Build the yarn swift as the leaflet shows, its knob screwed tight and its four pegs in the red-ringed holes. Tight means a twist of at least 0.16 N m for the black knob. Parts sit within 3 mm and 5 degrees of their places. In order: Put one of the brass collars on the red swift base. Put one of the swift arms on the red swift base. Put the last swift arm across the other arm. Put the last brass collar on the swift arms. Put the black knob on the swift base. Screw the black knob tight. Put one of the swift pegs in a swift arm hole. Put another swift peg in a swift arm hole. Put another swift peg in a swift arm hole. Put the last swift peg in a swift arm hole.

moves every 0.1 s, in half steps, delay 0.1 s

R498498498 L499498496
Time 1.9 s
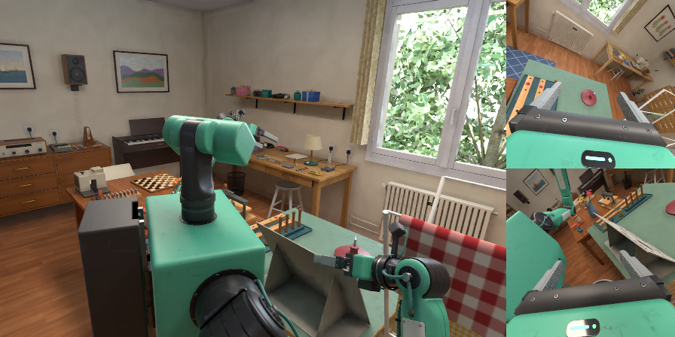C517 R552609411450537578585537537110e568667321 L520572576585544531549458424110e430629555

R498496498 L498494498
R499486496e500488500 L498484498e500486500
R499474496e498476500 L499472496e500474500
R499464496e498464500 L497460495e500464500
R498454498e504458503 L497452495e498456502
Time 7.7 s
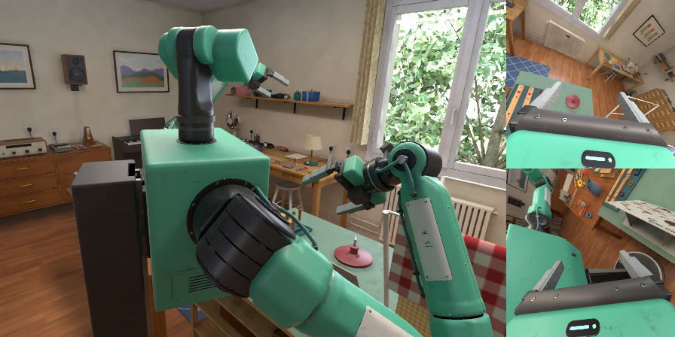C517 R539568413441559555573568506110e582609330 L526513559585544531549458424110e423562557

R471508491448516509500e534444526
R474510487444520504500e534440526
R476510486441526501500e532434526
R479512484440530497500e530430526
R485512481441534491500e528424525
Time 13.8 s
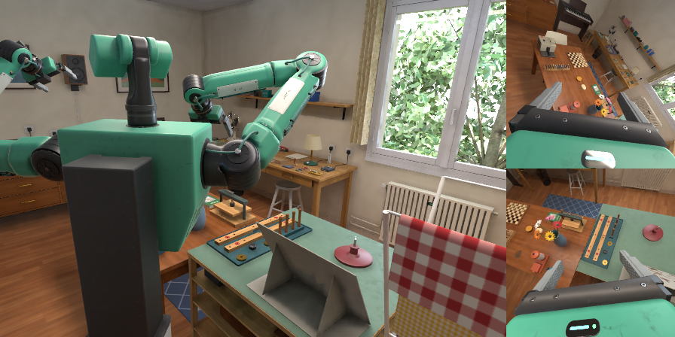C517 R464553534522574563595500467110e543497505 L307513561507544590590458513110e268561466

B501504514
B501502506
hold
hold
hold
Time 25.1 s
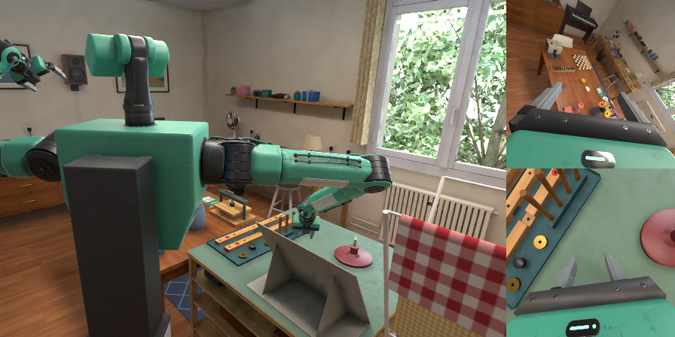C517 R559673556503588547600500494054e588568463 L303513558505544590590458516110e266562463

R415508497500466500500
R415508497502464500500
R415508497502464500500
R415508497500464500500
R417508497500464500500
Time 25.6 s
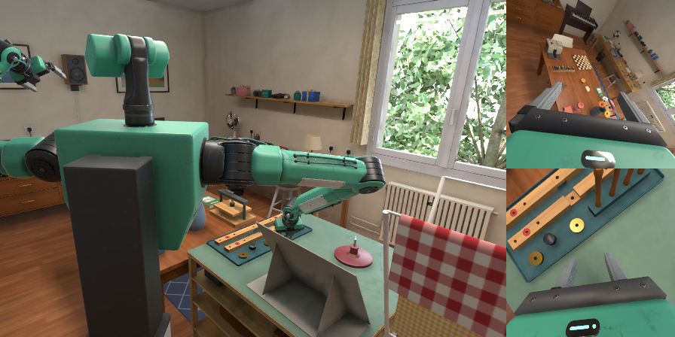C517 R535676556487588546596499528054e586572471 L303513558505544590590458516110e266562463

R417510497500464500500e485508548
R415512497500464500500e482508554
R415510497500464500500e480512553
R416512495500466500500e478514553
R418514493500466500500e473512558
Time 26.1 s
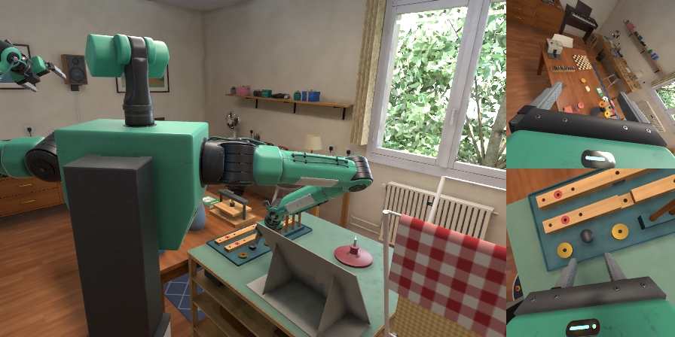C517 R512679556473588539581499559054e581575485 L303513558505544590590458516110e266562462

R422516494500466500500
R430518495500470502500
R450516497500478502500
R470514497500486500500
R484510497
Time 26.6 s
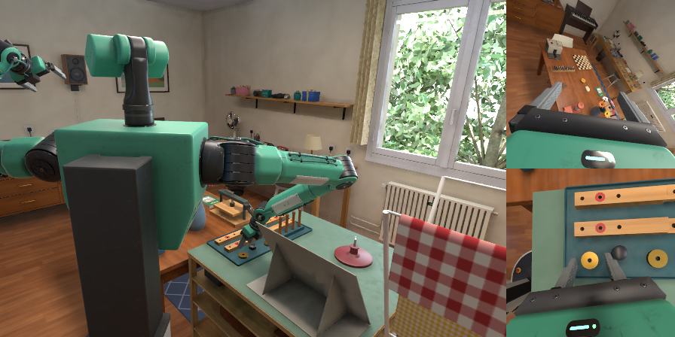C517 R495684555464588531564499577054e575578497 L303514558505544590590458516110e266562463

R494506497500498500500
R498502498
R500500498
hold
hold
R503520496
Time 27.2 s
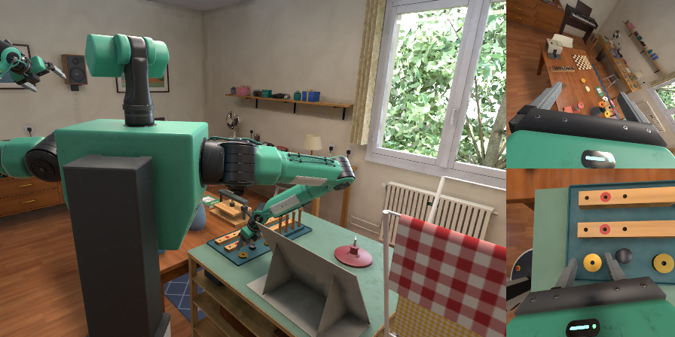C517 R494685555464588530563499577054e574579498 L303513558505544590590458516110e266562463

R503542494
R501546496e485524514
R500538498
R500526498
R500516498
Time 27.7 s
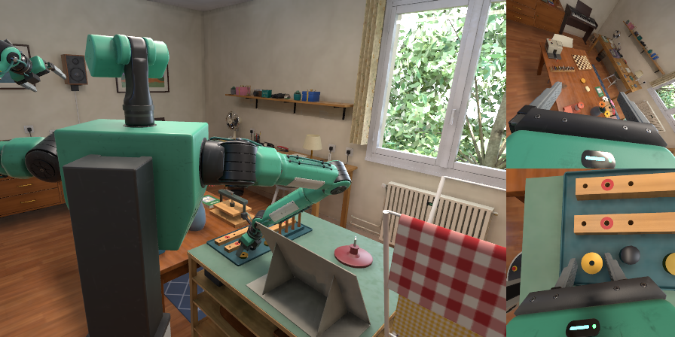C517 R495695555464588530563500577054e571585500 L303513558505544590590458516110e266562462

R500506498
hold
hold
R501502496500498500460
R501502496500500500460
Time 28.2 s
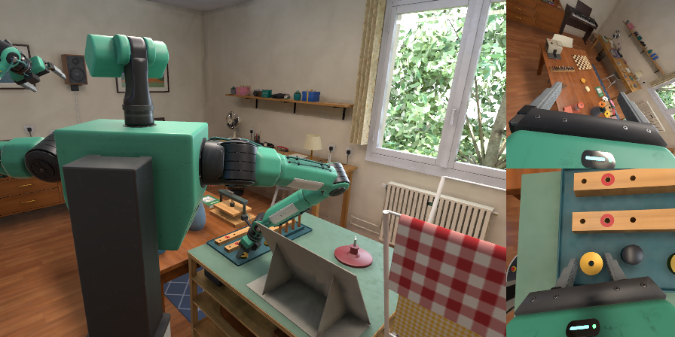C517 R494696555463588530563500578046e571585500 L303513558505544590590458516110e266562462

R502502498500500498460
R502502498500500498490
R502502498500500500490
R502502498500500500490
hold
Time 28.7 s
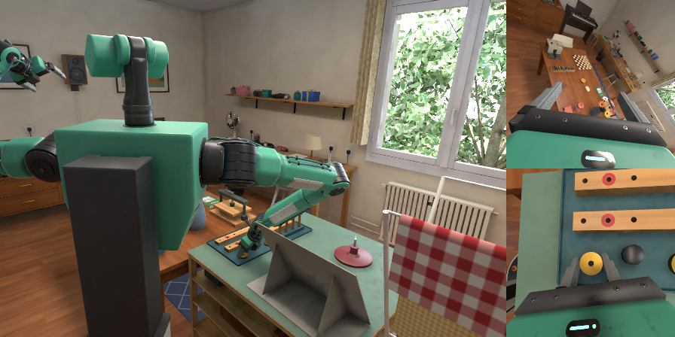C517 R494696555463588530563500578043e571585500 L303513558505544590590458516110e266562462

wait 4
R510480500500504500500
R522458500500508500500
R547446498502520500500
R573446499502530500500e539468442
R586454499500536500500
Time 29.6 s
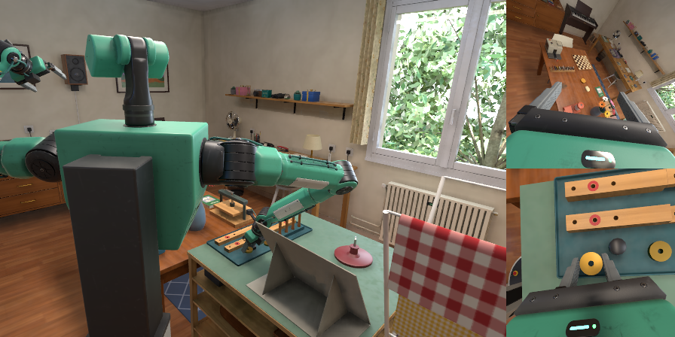C517 R505686555468588535574499568043e578579490 L303513558505544590590458516110e266562463

R587464502500538500500
R585472501500536500500
R587474502500536500500
R587476502500536500500e518478455
R587478500500536500500e516478458
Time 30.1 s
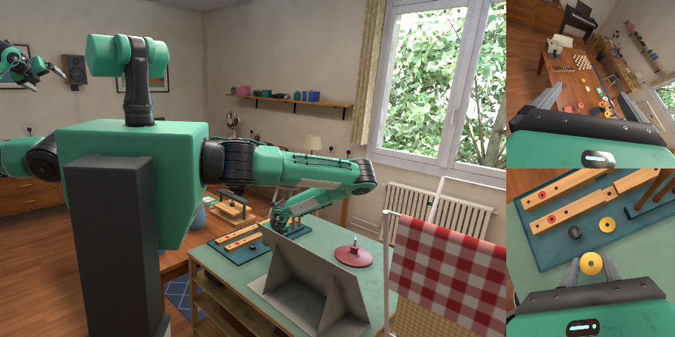C517 R529678555482588544593500538043e585573475 L303513558505544590590458516110e266562463

R587480500500538500500e513482460
R587480500500538500500e511484463
R587480500500536500500e508486469
R587482500500536500500e507486471
R587482500502536500500e505490474
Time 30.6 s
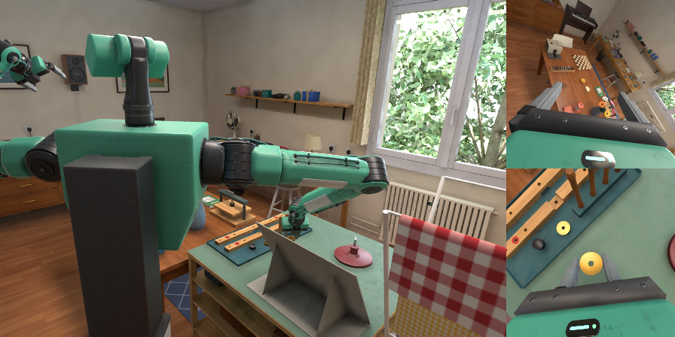C517 R553673555498588547600500503043e588569464 L303513558505544590590458516110e266562462

R587482500500536500500e504490476
R586484495500538500500e503490482
R588484498500538498500
R588482498500536498500
R588484496500536500500
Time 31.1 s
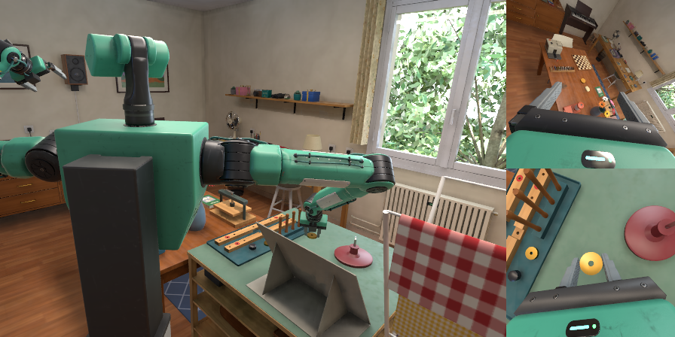C517 R578669555515588545595500468043e589566458 L304513558505544590590458516110e266562463

R586486495500536500500
R586486497500536500500
R586488495500538500500
R586490495500538500500
R584494497500536498500
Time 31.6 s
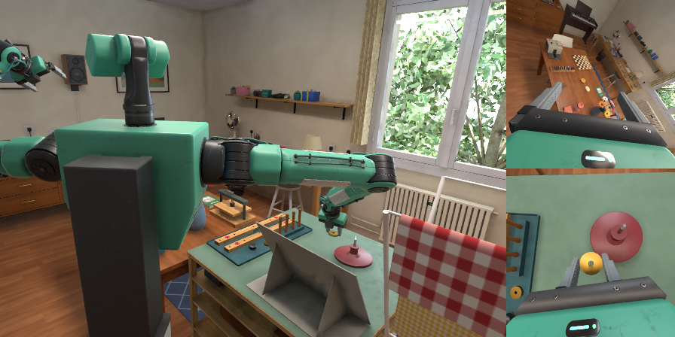C517 R602666554529588537577501437043e589565457 L304513558505544590590458516110e266562463

R576498495500532498500
R556500496500524500500
R535504496500516500500
R519506497500508498500
R507504497
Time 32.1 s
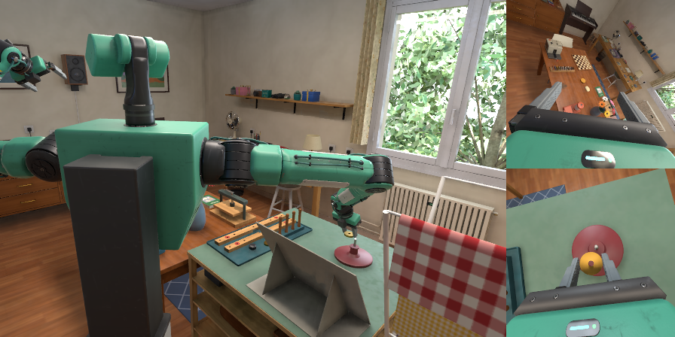C517 R616667554536588530563501423043e589567460 L304513558505544590590459516110e266562463

R500502498
R498500498500500500500
hold
hold
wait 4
R506498501
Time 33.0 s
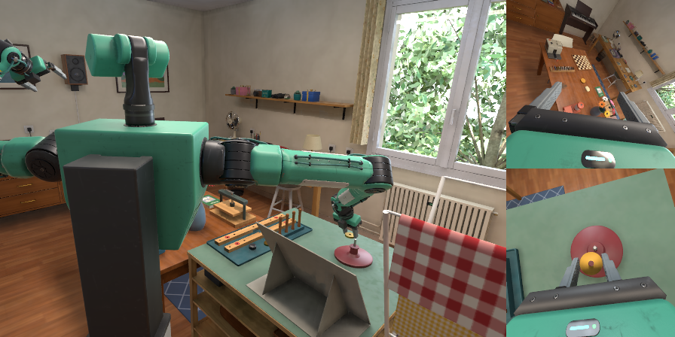C517 R616668554537588530563501422043e589567461 L304513558505544590590459516110e266562463

R517498505
R525498507e499498518
R529498507e497496516
R525496507
R518502501
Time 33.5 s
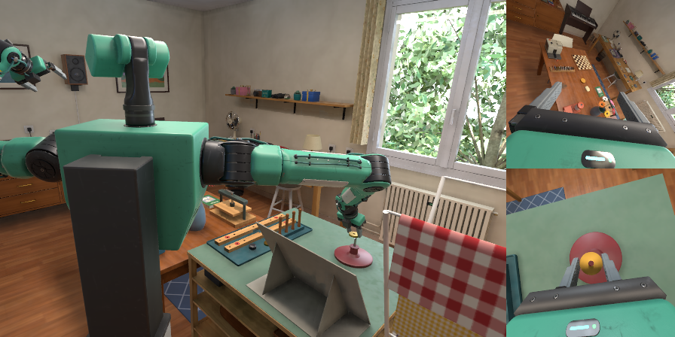C517 R622668556536588530563501422043e588567464 L304513558504544590590459516110e266562463

R508502501
R502504500
R500508500
R498512498
R498524498
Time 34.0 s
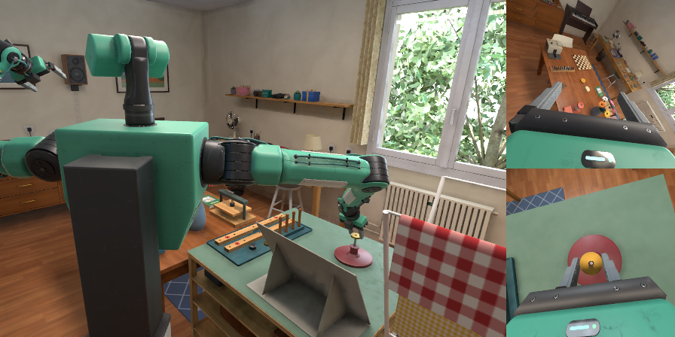C517 R624671556536588530563501422043e588569466 L304513558505544590590459516110e266562463

R498536498
R498542498
R498540498
R498530498
R498518498
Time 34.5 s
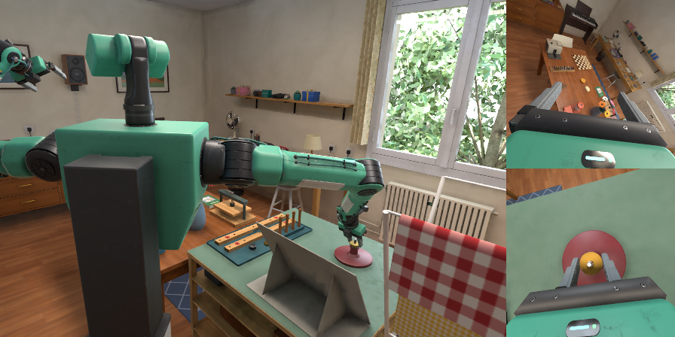C517 R624681556537588530563501422043e586574471 L304513558505544590590459516110e266562463

hold
R499504496
hold
hold
R498506498500500502513
hold
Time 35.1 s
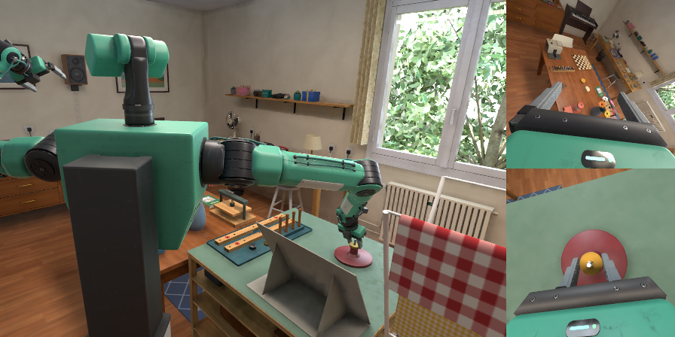C517 R624682556537588530563501422051e586574471 L303513558505544590590458516110e266562463

hold
hold
R497482495
R493458493
R485432491
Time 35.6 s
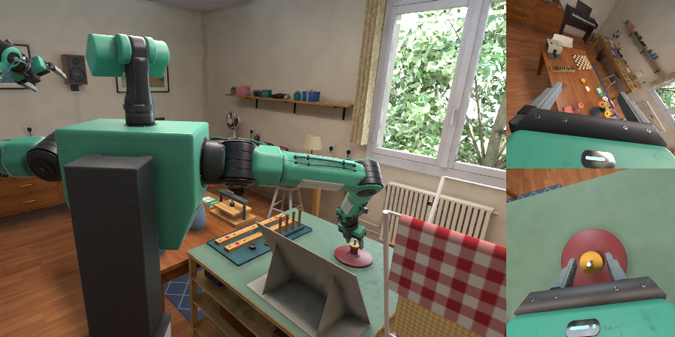C517 R623679556536588530563501422056e587572469 L304513558505544590590459516110e266562463

R473410491500500498500
R455406492500500498495
R432418496502500498500
R413442500503500496500
R400468504503498496500
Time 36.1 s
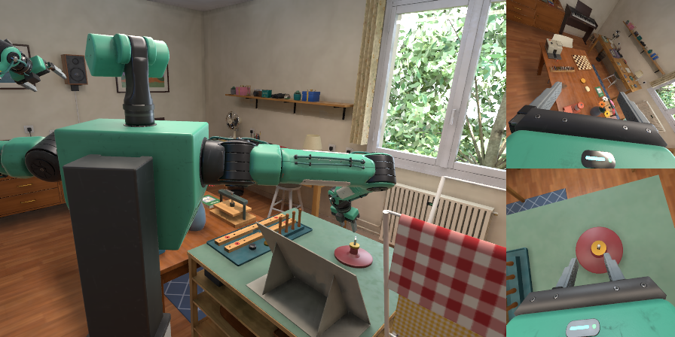C517 R608657555538587531563500422051e590564457 L304513558504544590590459516110e266562463

R395492507505498497500
R393510509505500497500
R394518513503500496500e493514550
R395522520503498494500
R396520526505498495500
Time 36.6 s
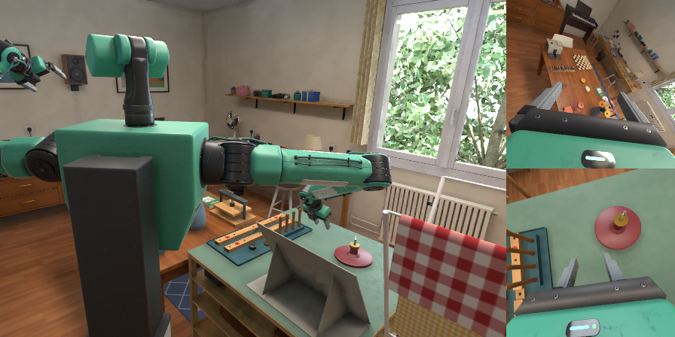C517 R579660559542584535564500423051e588568466 L304513558505544590590459516110e266561462

R397524528505498497500
R400522535505500497500
R403522541503500496500e464536589
R408522548503498496500e457534590
R411520555505498495500e451536589
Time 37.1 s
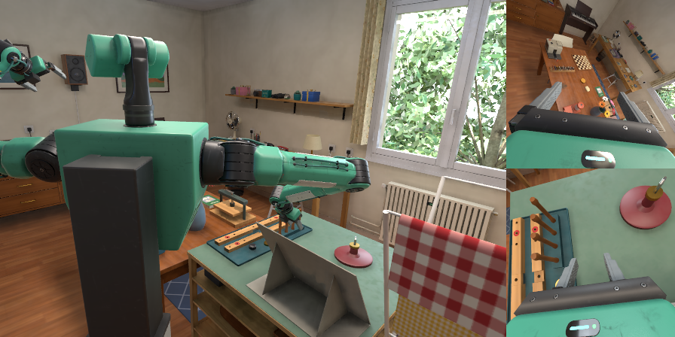C517 R551666570544581538565501424051e580577488 L303513558504544590590458516110e266562463

R412522557505498495500
R415522564505498497500
R419524567505500497500
R419526565503500496500
R424530559503498496500e424534570
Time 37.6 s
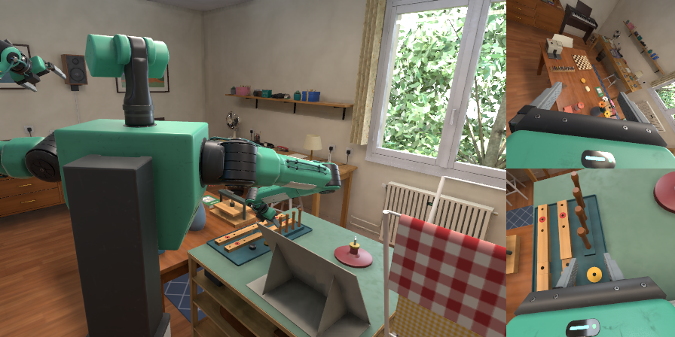C517 R528674588547578541565500424051e562589510 L303513558505544590590458516110e266562463

R433536555505498497500e426530560
R450534542505498497500
R472528521
R488520508
R498514502
